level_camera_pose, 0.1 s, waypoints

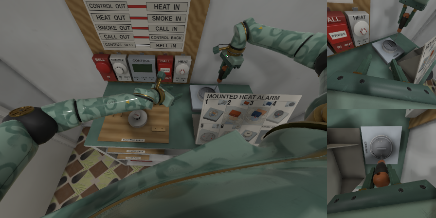R 319 442 510, 0 100 -1, -20 1 98, 33. L 58 447 388, 62 50 60, 69 0 -72, 54. Base. Camera 1512, 0 84 54, 100 0 0
R580611378500600499480501598033 L515612347562550560569500428054 B500500500

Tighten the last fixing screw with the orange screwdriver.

R580611378501600500570500572023
